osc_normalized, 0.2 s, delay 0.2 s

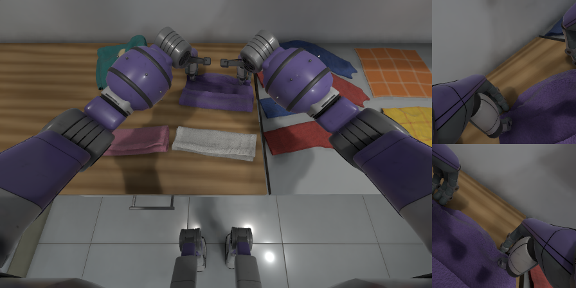R 620 -90 776, -3 0 -100, 100 -4 -3, 0, tips 15 43 122, 22 58 125, 3 57 125, -13 52 122. L 646 83 775, 2 0 -100, -100 6 -2, 15, tips 16 -36 122, 21 -64 124, 4 -67 124, -12 -66 121. Base. Head 0 66. Camera 154 0 1262, 41 0 -91, 0 -100 0

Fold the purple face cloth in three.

[0.000, 0.000, 0.000, 0.000, 0.000, 0.000, 1.00, 0.000, 0.000, 0.000, 0.000, 0.000, 0.000, 0.000, 0.000, 0.000, 0.000, 0.000, 0.000, -0.010, 0.000, -0.003, 0.000, 0.000, 0.000, 0.89, 0.000, -0.011, -0.006, 0.000, 0.000, 0.000, 0.000, 0.011, 0.005, 0.000, 0.017, 0.000, 0.000, 0.000, 0.000, 0.000, 0.000]
